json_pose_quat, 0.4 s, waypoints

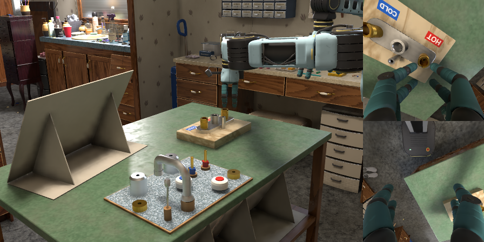R 343 61 1085, 0 0 -100, 0 100 0, 112, tips 19 -66 131, 19 66 131, -19 66 131, -19 -66 131. L 581 256 949, 0 0 -100, 82 -57 0, 23, tips 19 20 131, 19 -20 131, -19 -20 131, -19 20 131. Base. Camera -618 1008 1356, 86 -40 -32, -43 -90 -3
{"right": {"position": [0.343, 0.061, 1.085], "rotation": [0.001, 0.000, -1.000, 0.001], "gripper": 0.112, "thumb": [0.019, -0.066, 0.131], "index": [0.019, 0.066, 0.131], "middle": [-0.019, 0.066, 0.131], "ring": [-0.019, -0.066, 0.131]}, "left": {"position": [0.581, 0.256, 0.949], "rotation": [0.000, -0.887, -0.461, 0.001], "gripper": 0.023, "thumb": [0.019, 0.020, 0.131], "index": [0.019, -0.020, 0.131], "middle": [-0.019, -0.020, 0.131], "ring": [-0.019, 0.020, 0.131]}, "base": [0.000, 0.000, 0.000]}

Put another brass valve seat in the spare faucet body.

{"right": {"position": [0.343, 0.060, 1.085]}, "left": {"position": [0.553, 0.298, 0.970], "rotation": [0.002, -0.926, -0.378, 0.000], "gripper": 0.026, "thumb": [0.019, 0.023, 0.131], "index": [0.019, -0.023, 0.131], "middle": [-0.019, -0.023, 0.131], "ring": [-0.019, 0.023, 0.131]}}
